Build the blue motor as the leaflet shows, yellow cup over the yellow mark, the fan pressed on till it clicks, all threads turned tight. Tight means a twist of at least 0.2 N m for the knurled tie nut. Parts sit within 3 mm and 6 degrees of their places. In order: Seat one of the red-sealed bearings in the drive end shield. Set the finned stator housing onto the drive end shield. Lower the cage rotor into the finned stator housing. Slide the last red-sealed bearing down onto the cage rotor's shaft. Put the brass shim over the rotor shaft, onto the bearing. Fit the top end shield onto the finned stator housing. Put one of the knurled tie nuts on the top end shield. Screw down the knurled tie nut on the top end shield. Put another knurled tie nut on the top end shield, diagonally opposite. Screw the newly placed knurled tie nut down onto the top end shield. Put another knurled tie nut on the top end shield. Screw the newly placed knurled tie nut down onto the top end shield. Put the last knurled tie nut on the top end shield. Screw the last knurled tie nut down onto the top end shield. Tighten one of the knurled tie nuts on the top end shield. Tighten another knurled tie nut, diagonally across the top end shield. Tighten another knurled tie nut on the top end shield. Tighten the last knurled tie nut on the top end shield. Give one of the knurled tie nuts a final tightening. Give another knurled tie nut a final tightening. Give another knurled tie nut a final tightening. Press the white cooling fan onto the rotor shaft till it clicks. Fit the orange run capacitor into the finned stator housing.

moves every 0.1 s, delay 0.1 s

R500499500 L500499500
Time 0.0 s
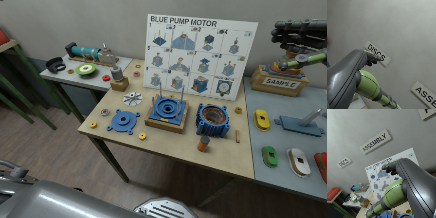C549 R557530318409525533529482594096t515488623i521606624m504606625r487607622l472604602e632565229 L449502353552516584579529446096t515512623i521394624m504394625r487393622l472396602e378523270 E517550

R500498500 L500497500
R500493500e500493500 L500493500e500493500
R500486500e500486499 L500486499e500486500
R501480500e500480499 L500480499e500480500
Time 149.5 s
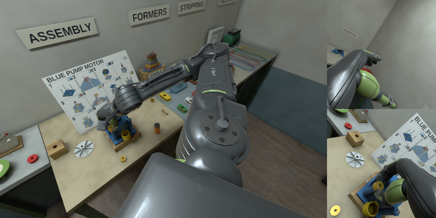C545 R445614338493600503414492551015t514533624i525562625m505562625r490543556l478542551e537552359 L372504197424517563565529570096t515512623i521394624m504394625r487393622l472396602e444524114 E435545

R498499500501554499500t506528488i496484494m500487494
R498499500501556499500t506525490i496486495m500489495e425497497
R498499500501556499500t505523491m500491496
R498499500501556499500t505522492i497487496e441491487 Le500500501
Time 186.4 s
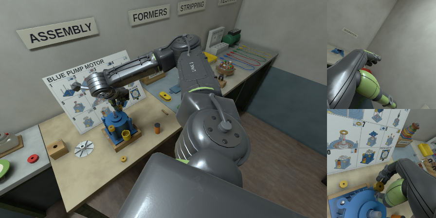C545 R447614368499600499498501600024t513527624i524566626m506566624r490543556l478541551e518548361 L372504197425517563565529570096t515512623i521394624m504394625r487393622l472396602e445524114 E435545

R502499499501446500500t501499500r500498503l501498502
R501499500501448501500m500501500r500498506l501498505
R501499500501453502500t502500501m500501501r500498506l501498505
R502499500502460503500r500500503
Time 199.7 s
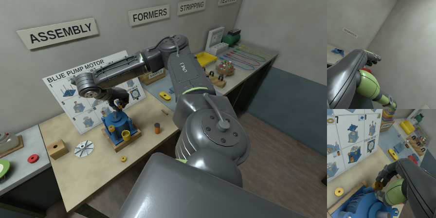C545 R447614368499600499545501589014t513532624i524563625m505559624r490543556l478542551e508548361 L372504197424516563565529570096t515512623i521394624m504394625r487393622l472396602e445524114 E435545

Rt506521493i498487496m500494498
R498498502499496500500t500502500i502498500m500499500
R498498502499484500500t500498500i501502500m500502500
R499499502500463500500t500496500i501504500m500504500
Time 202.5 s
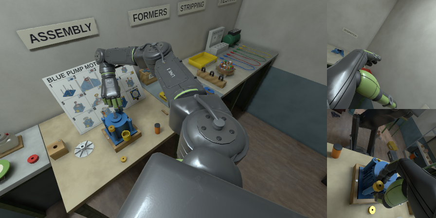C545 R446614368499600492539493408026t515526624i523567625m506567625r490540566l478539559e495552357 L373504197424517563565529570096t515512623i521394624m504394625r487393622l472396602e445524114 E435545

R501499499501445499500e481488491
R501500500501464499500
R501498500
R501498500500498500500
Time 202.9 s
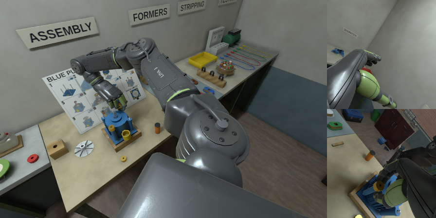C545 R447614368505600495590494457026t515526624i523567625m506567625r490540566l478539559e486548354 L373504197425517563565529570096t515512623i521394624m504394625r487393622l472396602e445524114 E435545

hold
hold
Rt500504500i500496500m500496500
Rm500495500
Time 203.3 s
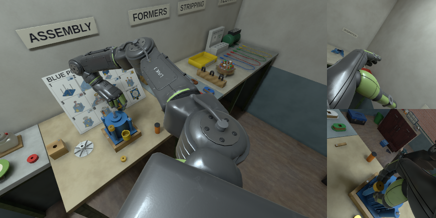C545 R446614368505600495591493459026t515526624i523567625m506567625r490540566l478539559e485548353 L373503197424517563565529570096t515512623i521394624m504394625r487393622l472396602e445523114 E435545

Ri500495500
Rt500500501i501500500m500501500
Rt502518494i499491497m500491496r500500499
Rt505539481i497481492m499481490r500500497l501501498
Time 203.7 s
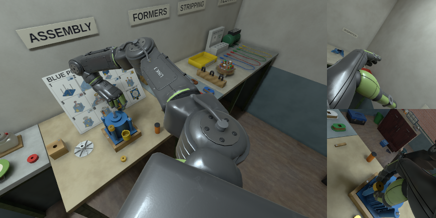C545 R446614368505600496591493459021t515529625i524565626m506565625r490540566l478539559e485548354 L373503197424516563565529570096t515512623i521394624m504394625r487393622l472396602e445523114 E435545

Rt509552465i495472486m498473484
Rt507548469i496473487m498475486r500500497l501501497
Rt506542476i495476490m499477488r500500497
R502499499500504500500t504536482i495481493m498479490l500500498
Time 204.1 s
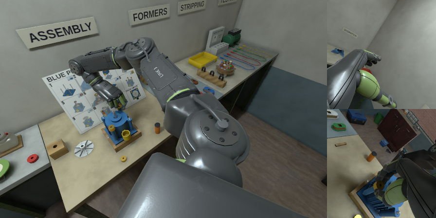C545 R446614368505600496591493459014t515533623i525562624m507564625r490541563l479540556e486548353 L373503197424517563565529570096t515512623i521394624m504394625r487393622l472396602e445523114 E435545

R502499499500510501500t504531486i498482494m499483493r500500497l500500498
R501499499500524501500t503533484i502479492l500500498
R502500500500539500500t502532485i498480493m504488495r500501497l500501498
R502500501500545500500t501530486i498483494l500501498
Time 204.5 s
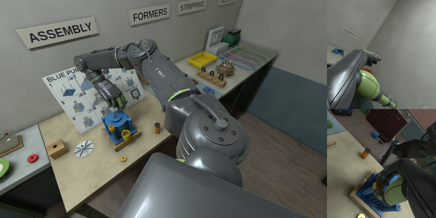C545 R446614368503600494577494437015t516532624i524564625m505561624r490540559l479540554e487549354 L373503197424517563565529570096t515512623i521394624m504394625r487393622l472396602e445523114 E435545

R503500501500547500500t500526489i498485495m500489495r500501498l500501498e524504510
R503500500500547500500t501521492i497488496m500490496r500501498l500501498
R502500500500547500500t502518494i497490497m500491496
R502500500500547501500t504517494r499501499e547498510 Le501500500
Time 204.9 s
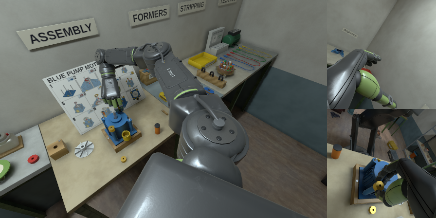C545 R446615369499600492519493402015t513532623i524563625m506563625r490542557l478542551e497552358 L373504197424517563565529570096t515512623i521394624m504394625r487393622l472396602e445524113 E435545

R501500500500547501500t504519494r499501499
R501500500500547501500t505524491i498487495m499488495
R501500500500545501500t506531486i497483493m499485493
R501499500500530501500t506533485i497482493m499484493
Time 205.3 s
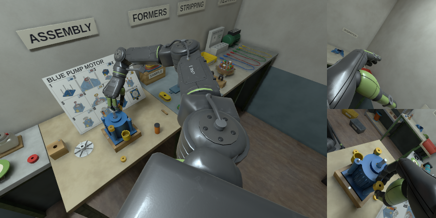C545 R446614369494600494451491413015t513532624i524563625m506562625r490543556l478542551e518551361 L372504197424516563565529570096t515512623i521394624m504394625r487393622l472396602e445524114 E435545

R500499500t507536483i496481493m499483492
R499499500500502500500t508537481i496480492m499481491
Rt508536482i496481492m499482491
Rt507533485i497482493m500484493
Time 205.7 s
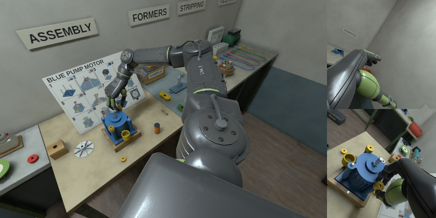C545 R447614369493600494436491423015t513532623i524562625m505562625r490543556l478542551e527552361 L372504197424516563565529570096t515512623i521394624m504394625r487393622l472396602e445524114 E435545

R499499500500501500500t507535483i497480492m501483492
R500500500500511500500t509543475i496475489m501479489
R500500500500523500500i495476489
R501500500501529500500t508542476
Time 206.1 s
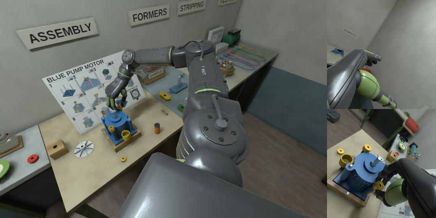C545 R447614369492600495428491431014t514533623i522563625m504561624r490543556l478542551e529552361 L372504197424517563565529570096t515512623i521394624m504394625r487393622l472396602e445524114 E435545

R500500501501529501500t508544473i499473488
R499499501500519501500
R499499500t507543474i498471487
Rt506541476i497472487m504485492
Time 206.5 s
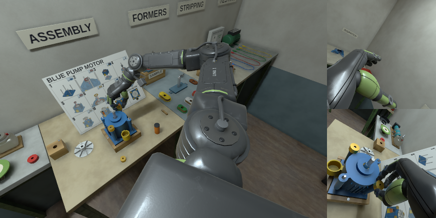C545 R447614369490599497410490459012t515534623i523564626m501557623r490543556l478542551e540552359 L372504197424516563565529570096t515512623i521394624m504394625r487393622l472396602e444524114 E435545

Rt505540477m504486492
Rt503533484i496478491m504488494
Rt501513495i499491497m502496498
Rt500499500i500501500m499500500
Rt499497500i500502500m498502500
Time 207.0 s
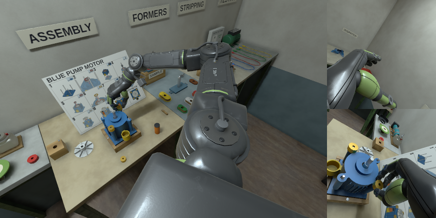C545 R447614369490599497409490459013t517533623i525565626m503557623r490543556l478542551e540552358 L372504197424517563565529570096t515512623i521394624m504394625r487393622l472396602e445524114 E435545

Rt499496500i500505500m498504500
Rt499493500i499506500m500510501r500498503l500500502
Rt499493501i499503500m502511502r500498506l500499504
Rt499495501i499500500m504507502r500499505l501497505
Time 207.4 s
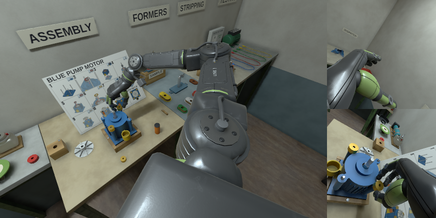C545 R447614369490599497410490459025t515527623i524570626m501564624r490541557l478542552e540552358 L372504197424517563565529570096t515512623i521394624m504394625r487393622l472396602e445524114 E435545

Rt500499501m503503501r500500503l501498505
R500499499500497500500m503500500r500500502l500500503
R499499498500493500500m502500500r500500502l500500503
R499499499500480499500r500500502e481496505
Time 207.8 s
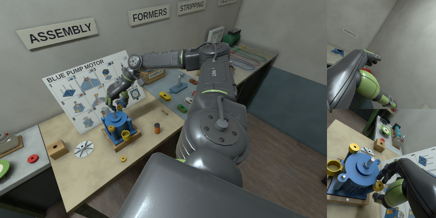C545 R446614369490599497411490456030t515524624i524569626m505569625r490541562l478540557e540552358 L372504197424517563565529570096t515512623i521394624m504394625r487393622l472396602e445524114 E435545

R500499500500466499500r500500502
R499499500500459500500r500500502l501500501e456496507 Le500501500
R499500499500458500500r500500502
R499498500501458500500
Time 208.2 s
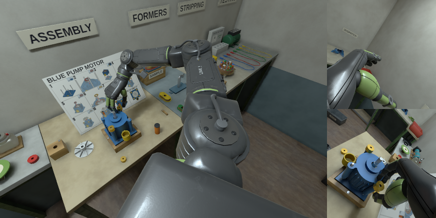C545 R446614369493600494443491418030t515524625i524569626m506569625r490541565l479539559e527551361 L372504197424517563565529570096t515512623i521394624m504394625r487393622l472396602e445524114 E435545

R500499499500457500500e449500497
R500499499500457500500
R500498499500459500500
R501499499500473499500
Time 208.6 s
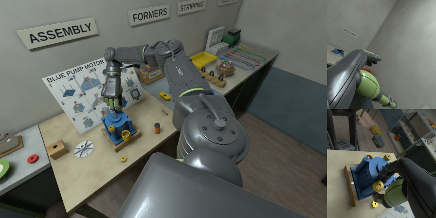C545 R446614369497600491510492401030t515524625i524569626m506569625r490541566l479539560e501552359 L372504197424517563565529570096t515512623i521394624m504394625r487393622l472396602e445524114 E435545

R501499499
hold
R502499500501500500500
R501499500
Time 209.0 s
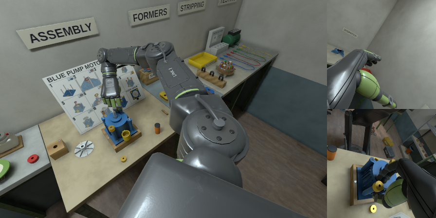C545 R446614368499600492519492402030t515524625i524569626m506569625r490541566l479539560e499552358 L373504197424517563565529570096t515512623i521394624m504394625r487393622l472396602e445524114 E435545

Rt500505500i500495500m500495500
Ri500494500
Rt500505500i500494500m500495500
Rt500505500i500499500m500495500
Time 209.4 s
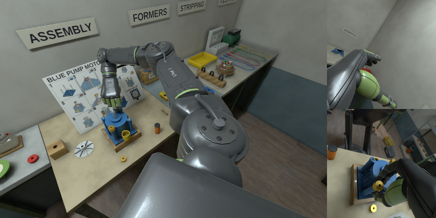C545 R446614369499600492519492402022t515528625i524566626m506565625r490541566l479539560e499552358 L372504197424517563565529570096t515512623i521394624m504394625r487393622l472396602e445524114 E435545

Rt500505500m500495500
Rt502518494i498489496m500491496r500500499l500500499
Rt505537482i497478492m499483491r500500497l500500497
Rt505538481i497478492m499482490
Rt505538480i497476491m499481490r500500497
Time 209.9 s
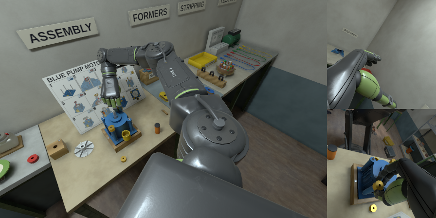C545 R446614369499600492519493402015t515532624i524564625m506561625r490541564l479539558e499552358 L373504197424517563565529570096t515512623i521394624m504394625r487393622l472396602e445524114 E435545

Rr500500497l501501498
Rt506538480i495476490l501501498
Rt506538479m501482490r500500497l501501498
Rt506537480i491479491m501483491l500500498
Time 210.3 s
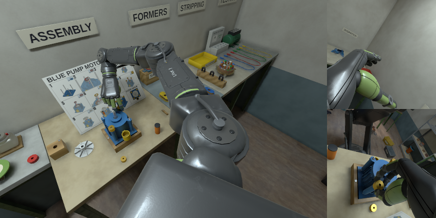C545 R446614369499600492519493402011t515534624i530560625m505560625r490541560l479540555e499552358 L373504197424517563565529570096t515512623i521394624m504394625r487393622l472396602e445524113 E435545

Rt505534483i490481492m500484492r500501497l500500498
Rt505529487i491483493m499486493l500500498
R501499498500504500500t506526489i495483494m501488494r500501498l500501498
R501499498500510500500t507525490i496484494m502488495r500501498l500501498
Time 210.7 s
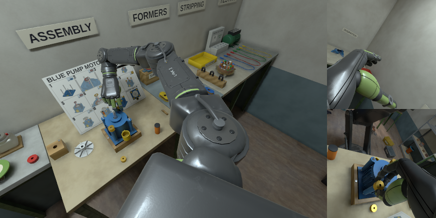C545 R446614369499600492518492402013t513533624i526562626m504561625r490541558l479541553e499552358 L373504197424516563565529570096t515512623i521394624m504394625r487393622l472396602e445524113 E435545

R501499499500517500500t506524490m501489495
R501499499500522500500t507524491i495484494r500501499e522497505
R501499499500524500500
R501499499500523501500t508527489i495483493m500487494
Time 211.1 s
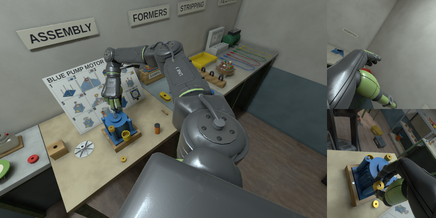C545 R446615369497600492492492401014t513532624i526562626m505561625r490542556l478541551e505552360 L373504197424516563565529570096t515512623i521394624m504394625r487393622l472396602e445524114 E435545

R500499499500516501500t508529488i495482493
Rt509532486i496480492m500486493
Rt510534485i495479492m500485493
Rt510534484i496479491
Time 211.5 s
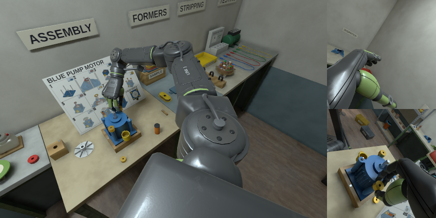C545 R446615369495600492474491404014t513532624i525563626m505560624r490543556l478541551e512552361 L372505197424517563565529570096t515512623i521394624m504394625r487393622l472396602e444524114 E435545

Rt509534484
Rt504518494i499488496m500493497
Rt499500500i501500500m500501500
Rt500498500i501502500m500502500
Rt500496500i501504500m500504500
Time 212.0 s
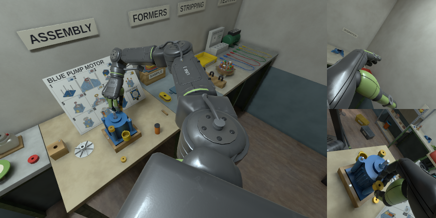C545 R446615369495600492474491404016t514531624i524564626m505560625r490543556l478541551e513552361 L372505197424517563565529570096t515512623i521394624m504394625r487393622l472396602e445524114 E435545

Rt500493500i500506500m500508500r500499502l500499501
Rt501493500r500497503l501497503
Rt501497500i499502499m501505500r500498506l501498505
Rr500499504l500499503
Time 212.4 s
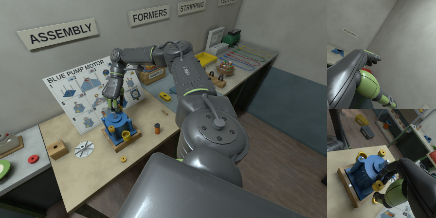C545 R446615369495600492474491404030t514523624i524570626m505568625r490540558l479539553e513552361 L372504197424517563565529570096t515512623i521394624m504394625r487393622l472396602e445524114 E435545

R502498499500498500500r500500503l500500502
R502498499500496500500r500500502l500500502
R502499499500489500500r500500502
R501499499500481500500r500500502
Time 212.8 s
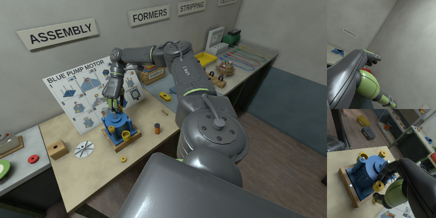C545 R446615369495600492477491403030t514524624i524569625m506569625r490540562l478539556e512552361 L372504197424517563565529570096t515512623i521394624m504394625r487393622l472396602e445524114 E435545

R500499499500475500500m500500501r500500502l501500502e471498496 Le501500500
R500499499501474500500r500500502
R500498499501480500500r500500502
R501498499500490500500l500500501
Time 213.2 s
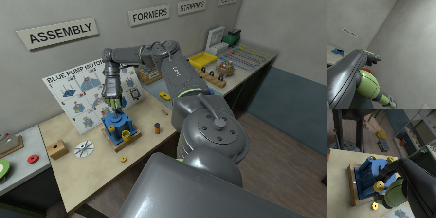C545 R447615369498600492510492401030t514524624i524569625m506569625r490540565l479539558e502552359 L372504197424517563565529570096t515512623i521394624m504394625r487393622l472396602e445524114 E435545

hold
hold
hold
Rt501510501i500490501m500494500
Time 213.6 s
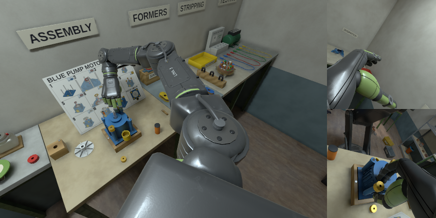C545 R447615369498600492519492402030t514524624i524569625m506569626r490540566l479539559e500552359 L373504197424516563565529570096t515512623i521394624m504394625r487393622l472396602e445524114 E435545

R500499499
Rt500505500i500495500m500494500
Rt500503499i499497499m500499499
Rt502523492i498487496m500490496r500500499l500500499
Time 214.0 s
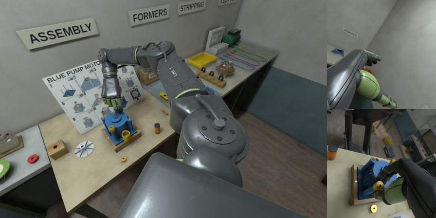C545 R447615369498600492519492402020t515529625i524564626m506564626r490540566l479539559e499552359 L372504197424517563565529570096t515512623i521394624m504394625r487393622l472396602e445524114 E435545

Rt505540481i496478492m499482491r500500497l501500497
Rt508552467i495471486m499475486
Rt507549470i495472487m499477487r500500497
Rt506546472m500478488r500500497l501500497
Rt506542476i495476489m501479489
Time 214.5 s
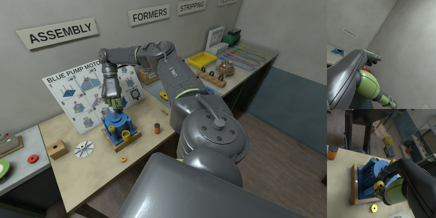C545 R447615369498600492519492402013t515533624i525561626m504563625r490540563l479539557e499552358 L372504197424517563565529570096t515512623i521394624m504394625r487393622l472396602e445524113 E435545

Rt505538480i495479491m501482491r500500497
Rt504533485i496482493m501484493r500500497l500500498
Rt503528488i496484494m501487494
Rt503525490i498485495m502488495r499501498l500501498
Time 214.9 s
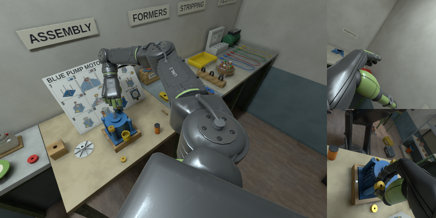C545 R447615369498600492519492402014t515533624i525561626m504563625r491540559l479539553e499552358 L373504197424517563565529570096t515512623i521394624m504394625r487393622l472396602e445524113 E435545

R500499498500503500500t502523491i497487495m501489495r499501498
R500499498500507500500t502521493i497487496m501490496l500501499
R500499498500513500500t502522492r500501499l500501499
R500499498500519500500t503526490i496486495m500488495
